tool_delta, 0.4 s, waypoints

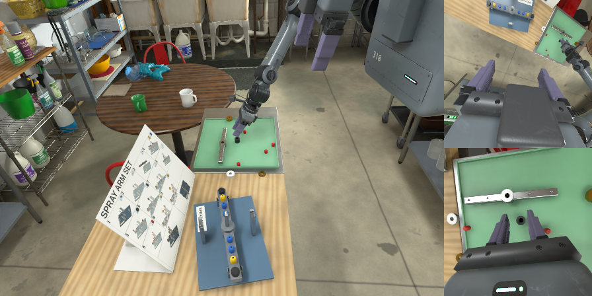R 1 762 1062, -50 86 0, 0 0 100, 39. L 163 233 586, -17 98 11, -13 -13 98, 94. Base. Camera 1687, -5 63 78, 100 8 0

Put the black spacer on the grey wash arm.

R477503539 L500500500
